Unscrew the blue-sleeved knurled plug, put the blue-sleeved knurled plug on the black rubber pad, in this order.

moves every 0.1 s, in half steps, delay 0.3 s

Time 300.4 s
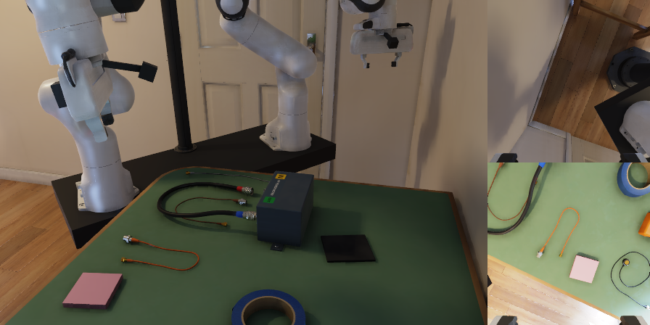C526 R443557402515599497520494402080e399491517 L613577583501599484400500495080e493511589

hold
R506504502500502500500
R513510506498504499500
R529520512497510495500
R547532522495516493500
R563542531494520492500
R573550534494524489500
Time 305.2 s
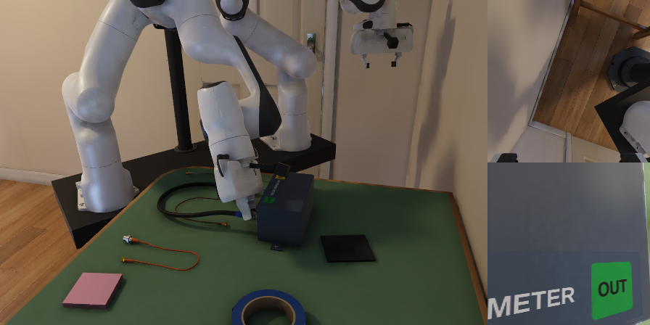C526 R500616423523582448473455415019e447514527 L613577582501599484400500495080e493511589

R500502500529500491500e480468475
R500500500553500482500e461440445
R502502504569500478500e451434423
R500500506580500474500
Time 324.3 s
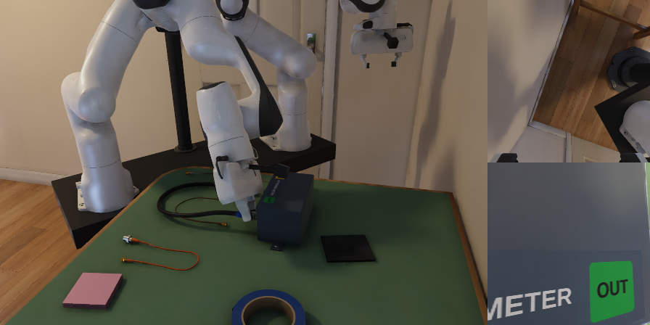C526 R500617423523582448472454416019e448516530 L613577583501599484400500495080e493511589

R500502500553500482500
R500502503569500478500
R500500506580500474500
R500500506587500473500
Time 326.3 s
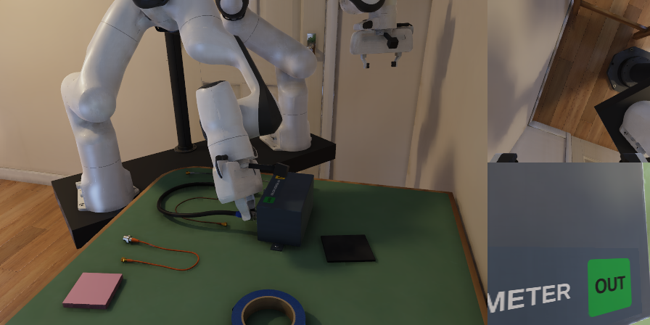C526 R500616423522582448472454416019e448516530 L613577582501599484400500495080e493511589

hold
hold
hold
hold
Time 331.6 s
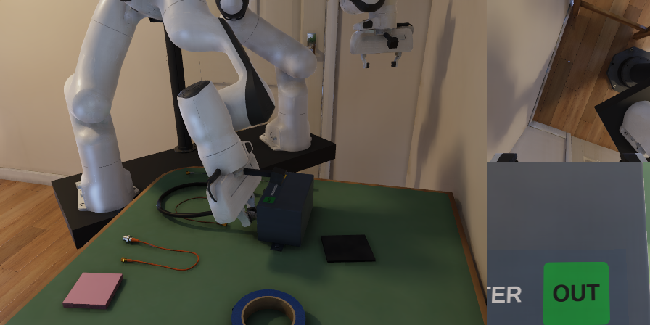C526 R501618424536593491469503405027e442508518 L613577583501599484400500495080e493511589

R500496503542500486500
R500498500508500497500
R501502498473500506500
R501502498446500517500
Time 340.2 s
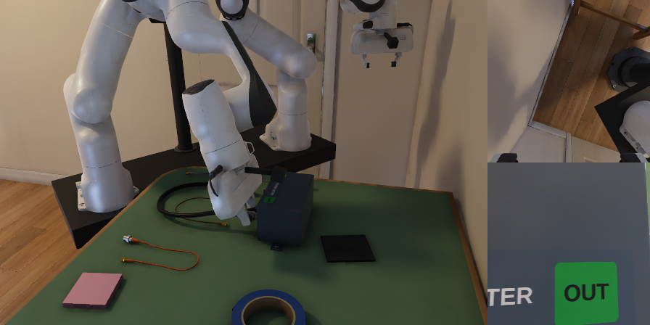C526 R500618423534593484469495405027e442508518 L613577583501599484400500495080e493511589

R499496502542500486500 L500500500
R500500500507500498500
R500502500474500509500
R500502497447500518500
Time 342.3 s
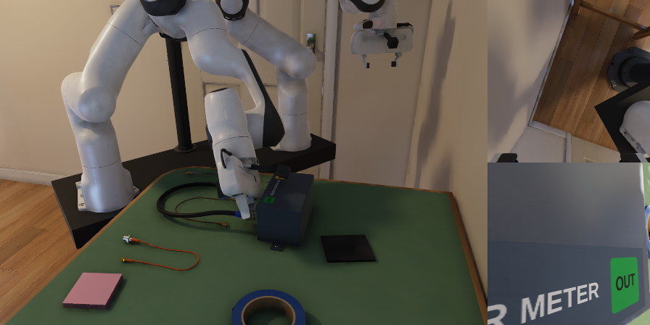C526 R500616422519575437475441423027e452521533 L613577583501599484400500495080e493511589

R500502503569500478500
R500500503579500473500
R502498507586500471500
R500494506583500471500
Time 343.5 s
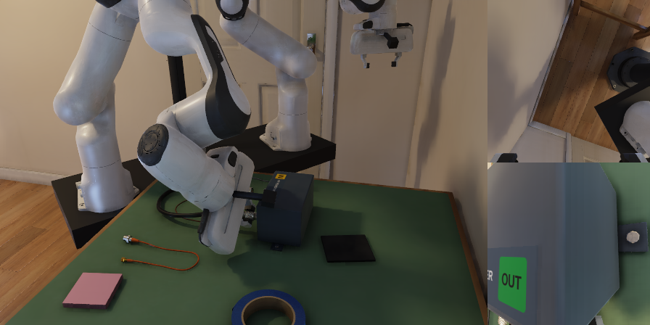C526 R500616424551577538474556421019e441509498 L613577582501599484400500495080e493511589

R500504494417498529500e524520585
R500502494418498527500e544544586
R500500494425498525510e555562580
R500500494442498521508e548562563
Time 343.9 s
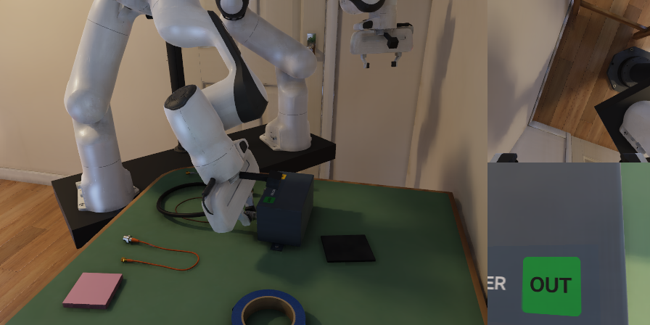C526 R500617424540592501469515406019e440506514 L613577583501599484400500495080e493511589

R500500497461500514500e534548540
R500500497495500503500
R500502500525498493500
R499500502551498484500
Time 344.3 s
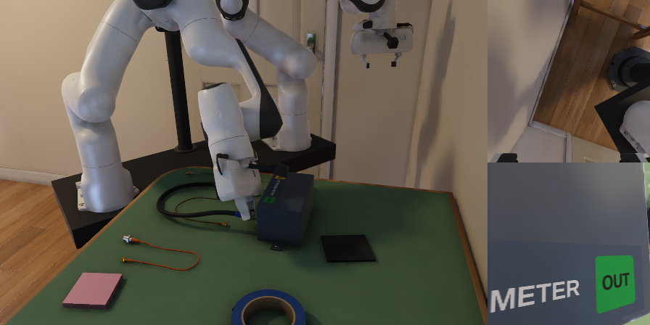C526 R500617423522580444473450418019e450518531 L613577583501599484400500495080e493511589

R502502504571500477500
R502502504580500474500
R500500506585500473500
R500494506583500471500
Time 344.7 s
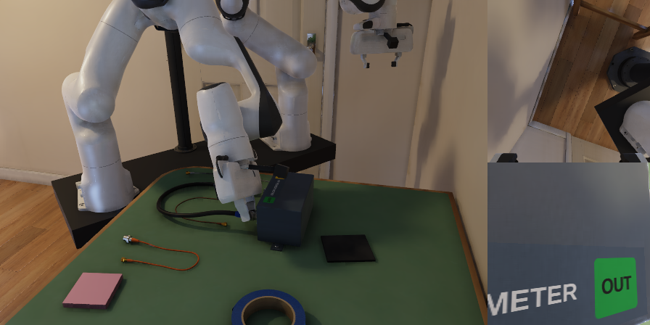C526 R500617423525586456472464411027e446513526 L613577583501599484400500495080e493511589

R499492504576500473473
R500494503560498480500e506516429
R499496502540498487500
R500500500508500497500
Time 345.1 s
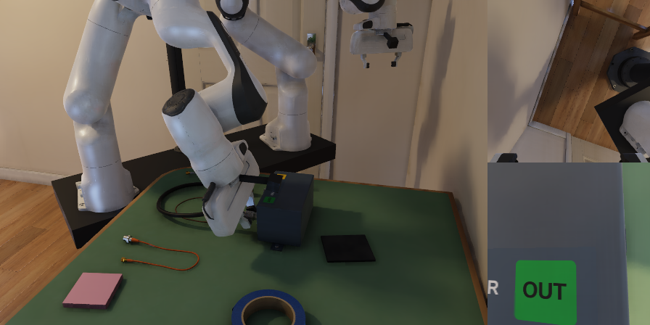C526 R500617424544589513470528409027e440507508 L613577583501599484400500495080e493511589

R499502502475500507500
R498504499447500518500
R498504499431500525500
R498504496421500527500e504498581
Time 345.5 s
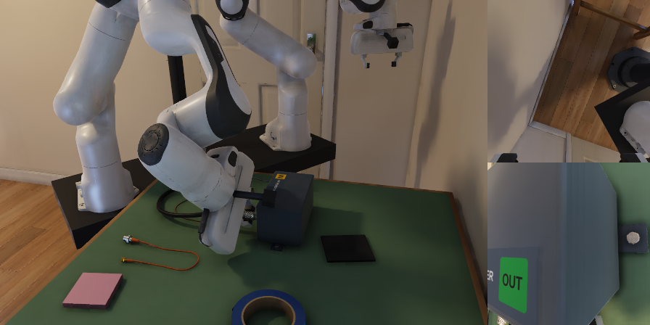C526 R500616424552577538475556421019e441509498 L613577582501599484400500495080e493511589

R498504496415498527500e524518585
R498502496418498527500e544542586
R498500496427500526510e555560580
R498500496442500521508e550562562
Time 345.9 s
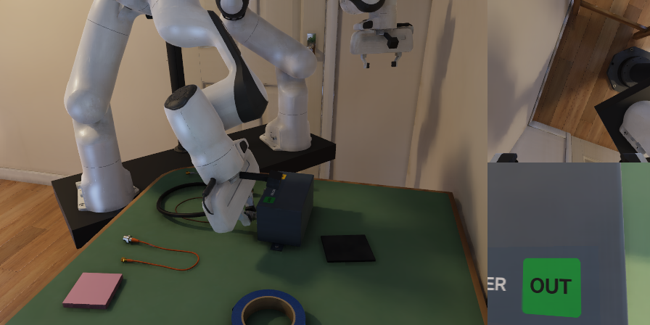C526 R500617424540592501469515406019e440506514 L613577583501599484400500495080e493511589

R498500496461498514500e534548540
R498500499495498503500e506508505
R500502500525500493500
R500502500551500484500
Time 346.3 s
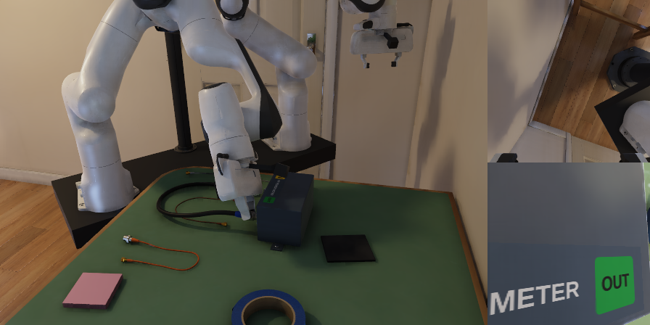C526 R500616423521580444473450418019e449517531 L613577583501599484400500495080e493511589

R502502504569500478500
R499500504580500474500
R500500506586500471500
R500496506583500471500
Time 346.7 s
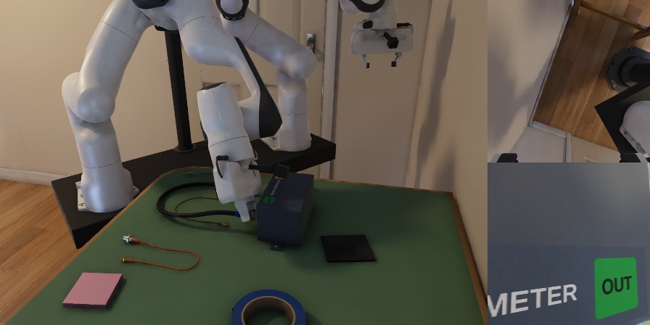C526 R500617423525586457471464411027e447513527 L613577583501599484400500495080e493511589

R500492506575498475473e495506414
R502494504560498480500
R500496500542500486500
R500500500508500497500
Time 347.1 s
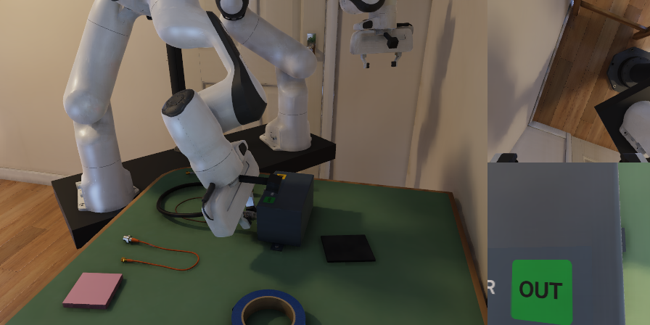C526 R500617424543589513470528409027e440507508 L613577583501599484400500495080e493511589

R498502499474500509500
R500502500447500518500
R500504497431500522500e489482570
R500504494420500526500e503498579
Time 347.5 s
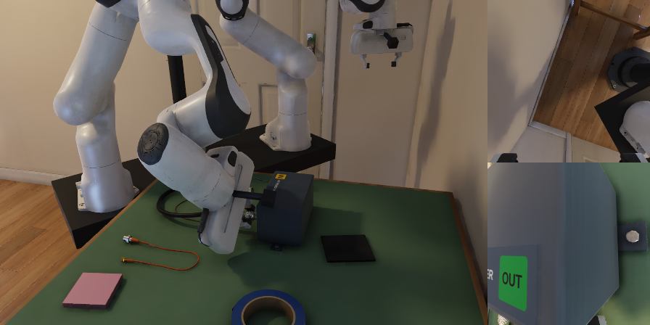C526 R500616424551577538475556421019e441509498 L613577582501599484400500495080e493511589

R500504494415498527500e527522587
R500502494420498528500e549544587
R500500494427500526510e555562580
R500500494440500520508e553566567
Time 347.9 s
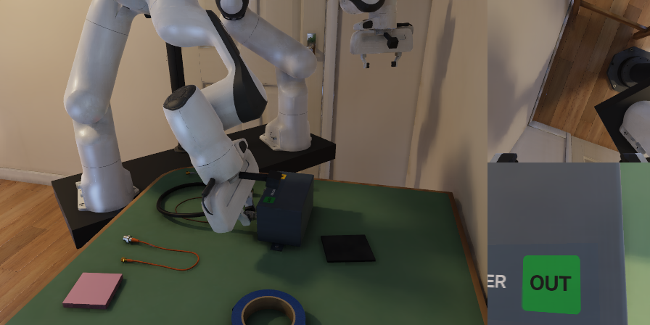C526 R500617424538592494469506405019e439506513 L613577583501599484400500495080e493511589

R500500497461498514500e541562557
R500500497495498503500e513522522
R500502500525500493500e483474480
R500502500551500484500
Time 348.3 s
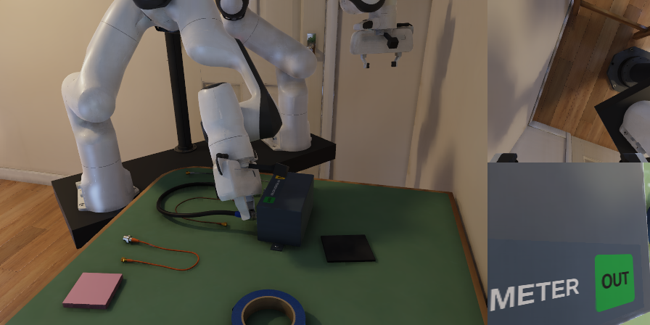C526 R500616423523582448472454416019e450517531 L613577583501599484400500495080e493511589

R500502506569498478500 L500500500
R500502503580500474500
R500500506587500473500
R502494507583500471500
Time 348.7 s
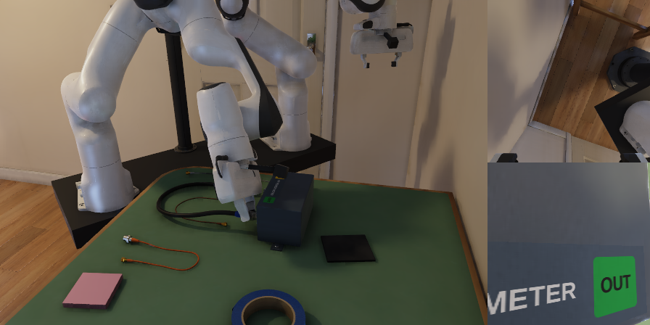C526 R500617423525586456471464411027e448515529 L613577583501599484400500495080e493511589

R500492503575500475473 L500500500
R500494503560498480500
R499498502543500484500
R500498503523500491500
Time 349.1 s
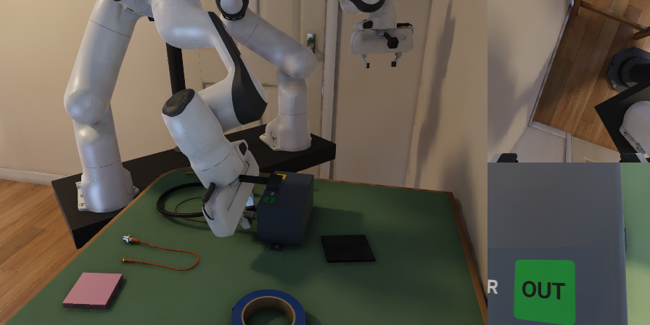C526 R500617424541591507470520407027e441507509 L613577583501599484400500495080e493511589

R500500503508500497500
hold
hold
L500500500
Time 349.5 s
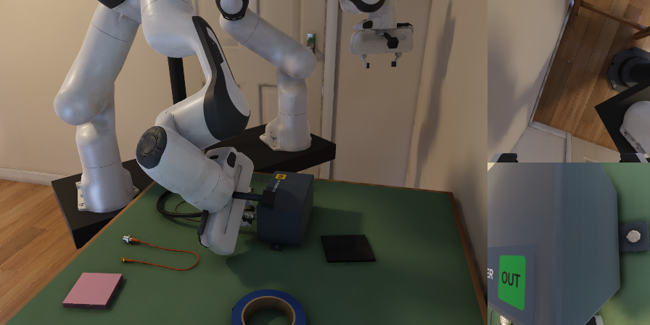C526 R500616424552574541475560424019e443511498 L613577582501599484400500495080e493511589

R502500501
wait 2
R500500500483500507500e491488516
R500502500465500512500e486480538
R500502497447500518500e487480560
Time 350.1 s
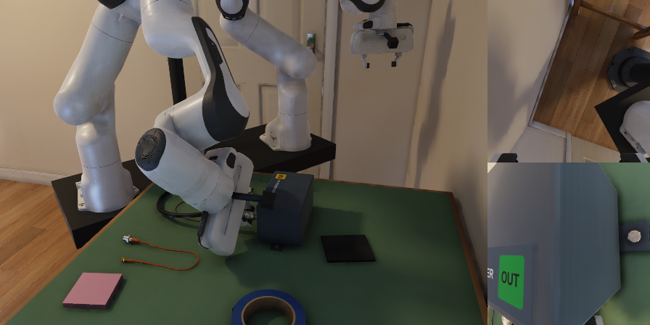C526 R500616424553574541476560424019e443511498 L613577582501599484400500495080e493511589

R500504497432500523500e493486576
R500504494421500527500
R500504494417498529500
R500502494418498527500
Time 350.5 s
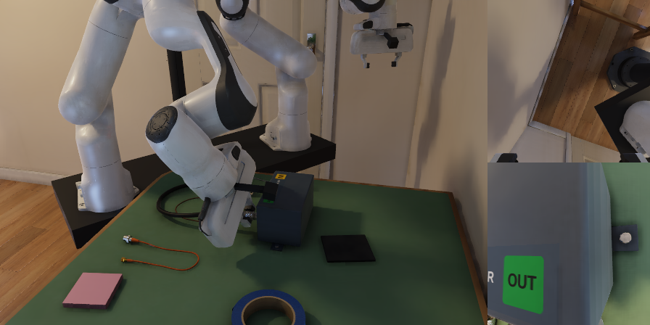C526 R500617424546586522471538412019e440507506 L613577582501599484400500495080e493511589

R500500494425498525510
R500500494442498521508
R500500497461498514500
R500500497495500503500e503504500
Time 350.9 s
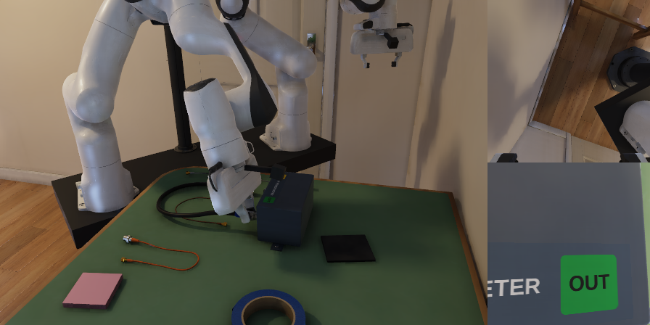C526 R500617423528589464470473409019e445512526 L613577582501599484400500495080e493511589

R500502500528500492500e478464470
R497502500553500482500e459440443
R502502504569498478500e449434421
R500500503580498474500
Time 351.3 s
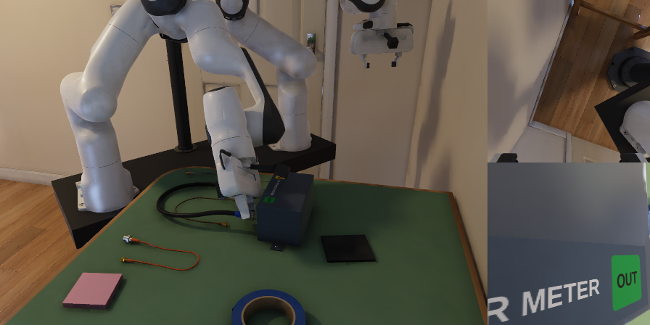C526 R500617423520578441474446420027e451521534 L613577583501599484400500495080e493511589

R500500506586500471500
R500494506583500471500
R500492506575500475473
R500494503560500480500
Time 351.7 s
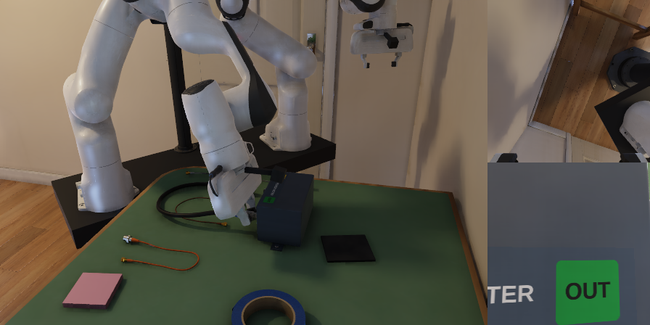C526 R500618424534593484469495405027e442508519 L613577583501599484400500495080e493511589

R499498502542500486500
R498500499508498497500
R498502499474500509500e491486526
R500502500447500518500e484478558
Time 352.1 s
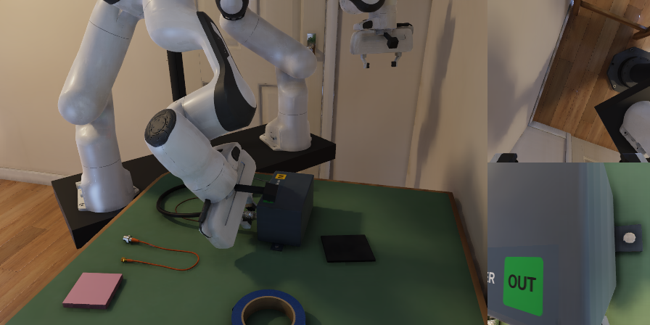C526 R500617425550580533473551418027e441509501 L613577582501599484400500495080e493511589

R500504497432500523500e491484574
R500504494421500527500
R500502494415498527500
R500500494418498527500
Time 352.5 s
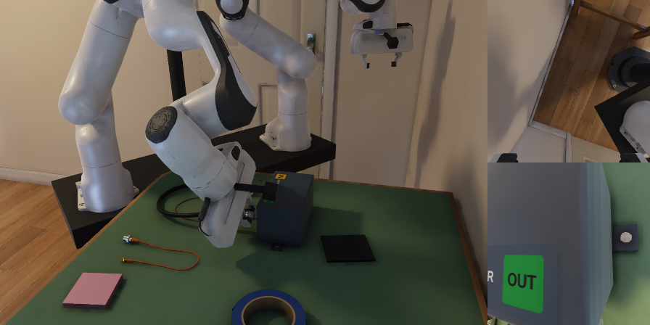C526 R500617424548583527472544414019e440507505 L613577583501599484400500495080e493511589

R500500494425500525510
R500500494440500520508
R500500497461498514500e530546536
R501500498495498503500e503506503
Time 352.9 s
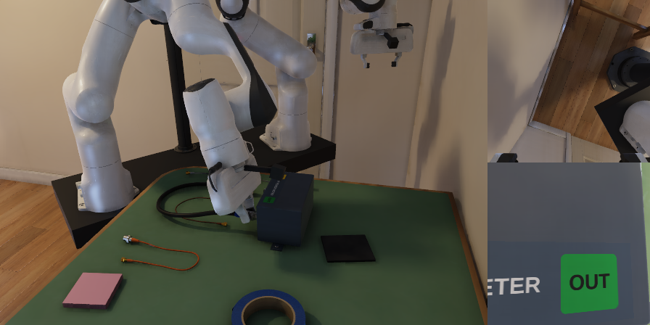C526 R500617423528589465470473408019e445512525 L613577582501599484400500495080e493511589

R500502500527500494500e478468473 L500500500
R497502500553500485500e459442446
R499502504569500478500e449434424
R502502504582500473500
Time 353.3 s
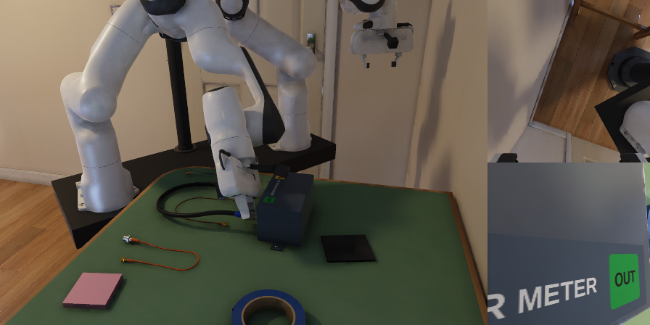C526 R499617423520577439474444421022e451520534 L613577583501599484400500495080e493511589

R500500506586500471500
R500494506583500471500
R500492506575498475473
R500494503560498480500
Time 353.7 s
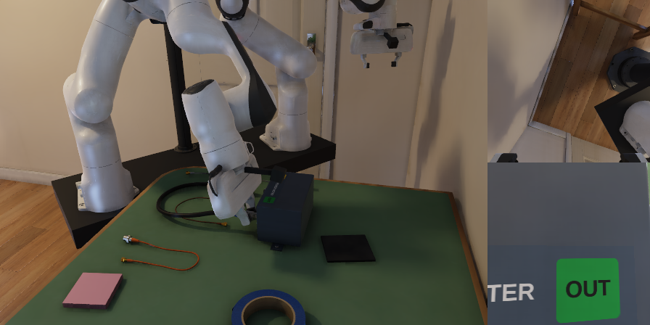C526 R500617423531592476469486406027e442508519 L613577583501599484400500495080e493511589

R499496502542500486500
R500500500508500497500
R500502500475500507500e489486528
R501502498447500518500e486478556
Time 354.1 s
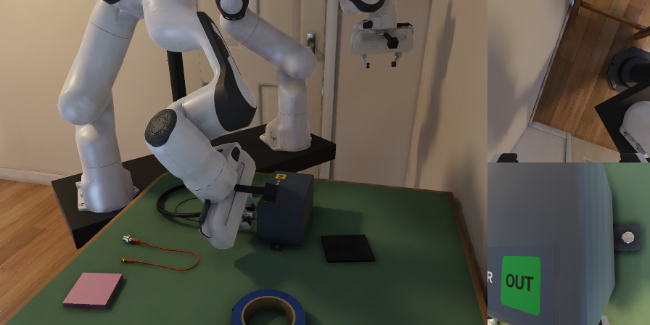C526 R500617425550580533473551418027e441509501 L613577582501599484400500495080e493511589

R500504497431500522500e490484576 L500500500
R501504496420500526500e509502587
R500502494417500529500e529524591
R500502494418498527500
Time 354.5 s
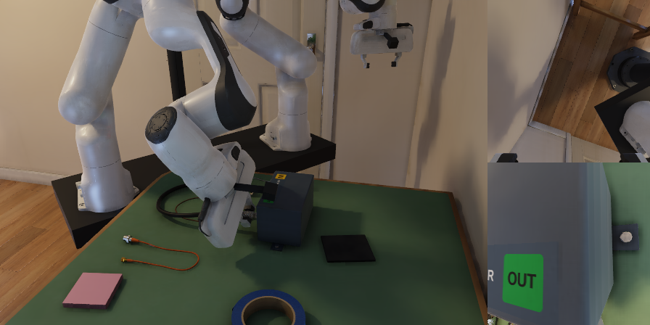C526 R500617424546586522472538412019e440507505 L613577582501599484400500495080e493511589

R500500494425498525510
R501500496442500521508
R501500496461500514500
R501500498495498503500
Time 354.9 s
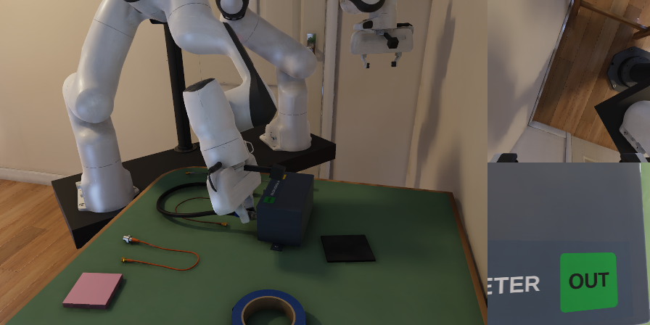C526 R499617423529589465470473408019e445511525 L613577583501599484400500495080e493511589

R501502498525498493500
R497502500551500484500
R500502506569500478500e446432422
R500502506580500474500
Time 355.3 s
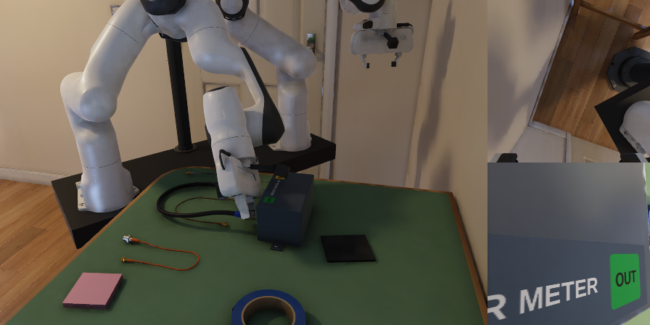C526 R500617423521578441474446420029e451520534 L613577583501599484400500495080e493511589

R500500506587500473500
R500494506583500471500
R500492503575500475473
R500494503560498480500
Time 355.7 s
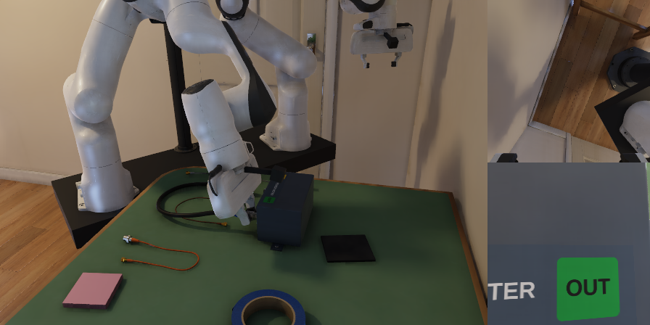C526 R500618424534593484469494405027e442508518 L613577583501599484400500495080e493511589

R500498503542498486500
R502500501508500497500
R501502498474500509500e489486528
R500502500446500517500e483476557
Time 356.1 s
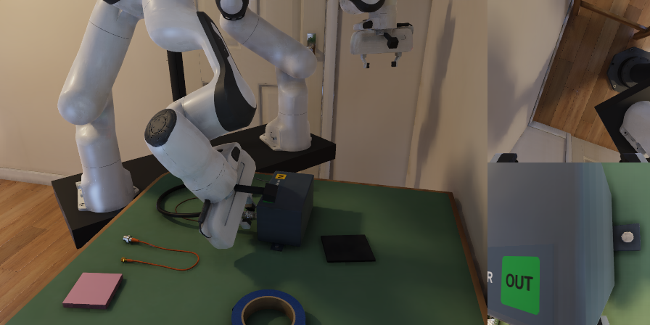C526 R500617424550580533473551418027e441509501 L613577582501599484400500495080e493511589

R500506497429500523500e491484577
R500506497420500528500e511502589
R500504494414500529500e531526596
R500502494415500527500e548548592
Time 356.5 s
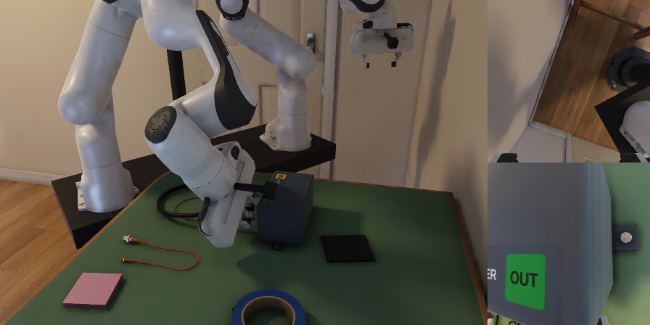C526 R500616424548583528473544415027e440507505 L613577583501599484400500495080e493511589

R500502494425500525510
R500500494442500521508
R501500496458498514500
R500502497478498507500
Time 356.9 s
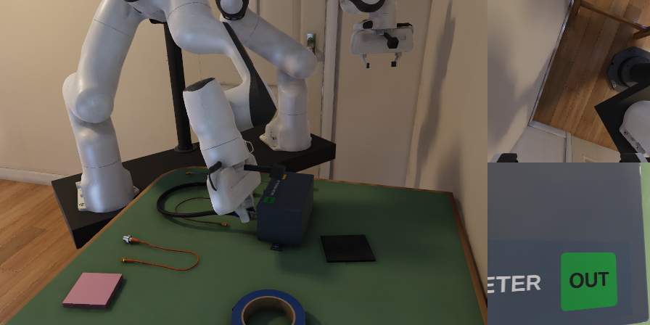C526 R499616423528589464470473409019e445511525 L613577583501599484400500495080e493511589

R500502497
R500500497499500502500
R500500500
hold
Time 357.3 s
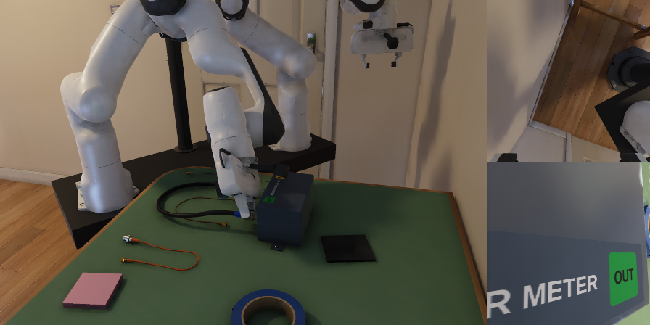C526 R499616423520575437475442423027e452521534 L613577583501599484400500495080e493511589

hold
hold
R500500500515500495500
R502502501536500489500
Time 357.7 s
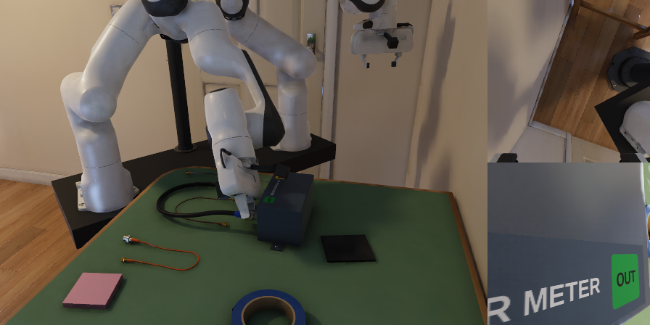C526 R499617423519575437475441423027e452522535 L613577583501599484400500495080e493511589

R499502502554500483500
R500500506569500478500
R500500503580500474500
R502500504586500471500
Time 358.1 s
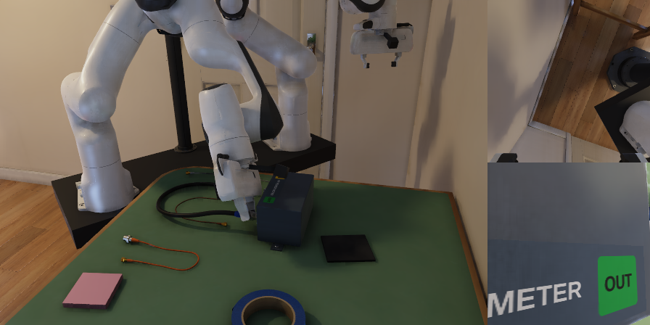C526 R500617423523584451472458414027e450518532 L613577582501599484400500495080e493511589

R502494507583500471500e478484404
R499492504575500475473e492502411
R500492503561500479500
R502496501540500484500
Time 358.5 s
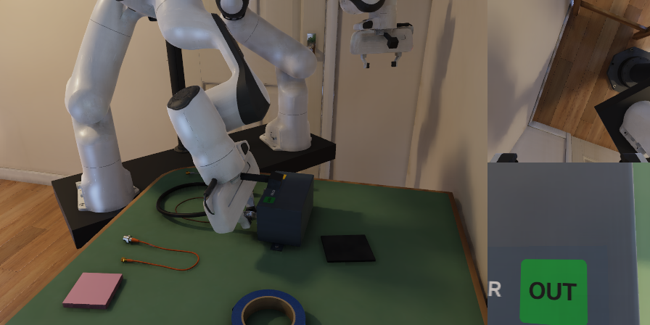C526 R500618424538592500469512406027e441507514 L613577583501599484400500495080e493511589

R500498500505500497500
R500500500475500507500
R498502499449500516500
R498502496431500522500
